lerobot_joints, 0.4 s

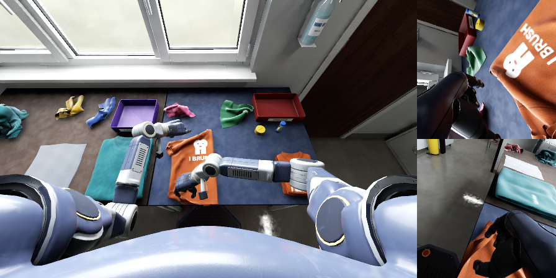R joints 26 36 -110 86 67 -43 -19, 212 104 62, -34 3 -94, 7 100 1, 29, tips 15 17 124, 15 77 125, 6 43 74, -10 40 66, -22 39 59. L joints 52 15 -56 84 45 -58 -90, 520 157 104, 46 11 -88, -25 97 -1, 72, tips 15 12 123, 15 -106 124, 6 -44 74, -10 -40 66, -21 -39 60. Torso joints 692. Base. Head 0 60. Camera 99 1 776, 50 0 -87, 0 -100 0
{"right_j1.pos": 26.0, "right_j2.pos": 35.8, "right_j3.pos": -109.6, "right_j4.pos": 85.6, "right_j5.pos": 66.7, "right_j6.pos": -42.9, "right_j7.pos": -19.4, "right_grip.pos": 30, "right_thumb_x.pos": 15.0, "right_thumb_y.pos": 16.6, "right_thumb_z.pos": 124.3, "right_index_x.pos": 15.1, "right_index_y.pos": 77.1, "right_index_z.pos": 125.4, "right_middle_x.pos": 6.1, "right_middle_y.pos": 43.3, "right_middle_z.pos": 74.2, "right_ring_x.pos": -10.2, "right_ring_y.pos": 40.0, "right_ring_z.pos": 66.0, "right_little_x.pos": -21.5, "right_little_y.pos": 38.8, "right_little_z.pos": 59.1, "left_j1.pos": 51.8, "left_j2.pos": 15.1, "left_j3.pos": -56.3, "left_j4.pos": 84.1, "left_j5.pos": 45.0, "left_j6.pos": -58.3, "left_j7.pos": -89.8, "left_grip.pos": 75, "left_thumb_x.pos": 15.1, "left_thumb_y.pos": 12.4, "left_thumb_z.pos": 122.8, "left_index_x.pos": 15.4, "left_index_y.pos": -105.9, "left_index_z.pos": 123.6, "left_middle_x.pos": 6.1, "left_middle_y.pos": -43.6, "left_middle_z.pos": 74.2, "left_ring_x.pos": -9.8, "left_ring_y.pos": -39.7, "left_ring_z.pos": 66.2, "left_little_x.pos": -21.3, "left_little_y.pos": -38.7, "left_little_z.pos": 59.7, "t1.pos": 692.2, "forward.pos": 0.0, "left.pos": 0.0, "turn_left.pos": 0.0, "pan.pos": 0.1, "tilt.pos": 60.2}

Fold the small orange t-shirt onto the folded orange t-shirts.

{"right_j1.pos": 26.0, "right_j2.pos": 35.9, "right_j3.pos": -109.6, "right_j4.pos": 85.6, "right_j5.pos": 66.7, "right_j6.pos": -42.9, "right_j7.pos": -19.4, "right_grip.pos": 30, "right_thumb_x.pos": 15.1, "right_thumb_y.pos": 16.6, "right_thumb_z.pos": 124.3, "right_index_x.pos": 14.5, "right_index_y.pos": 77.8, "right_index_z.pos": 125.4, "right_middle_x.pos": 6.1, "right_middle_y.pos": 43.3, "right_middle_z.pos": 73.6, "right_ring_x.pos": -10.4, "right_ring_y.pos": 40.2, "right_ring_z.pos": 65.5, "right_little_x.pos": -21.2, "right_little_y.pos": 38.8, "right_little_z.pos": 59.1, "left_j1.pos": 53.1, "left_j2.pos": 15.7, "left_j3.pos": -57.7, "left_j4.pos": 83.9, "left_j5.pos": 45.1, "left_j6.pos": -58.4, "left_j7.pos": -90.0, "left_grip.pos": 75, "left_thumb_x.pos": 15.1, "left_thumb_y.pos": 12.5, "left_thumb_z.pos": 122.8, "left_index_x.pos": 15.1, "left_index_y.pos": -105.7, "left_index_z.pos": 123.1, "left_middle_x.pos": 6.1, "left_middle_y.pos": -43.6, "left_middle_z.pos": 74.1, "left_ring_x.pos": -9.8, "left_ring_y.pos": -40.1, "left_ring_z.pos": 65.8, "left_little_x.pos": -20.7, "left_little_y.pos": -38.0, "left_little_z.pos": 60.5, "t1.pos": 692.3, "forward.pos": 0.0, "left.pos": -0.1, "turn_left.pos": 0.0, "pan.pos": 0.1, "tilt.pos": 60.2}
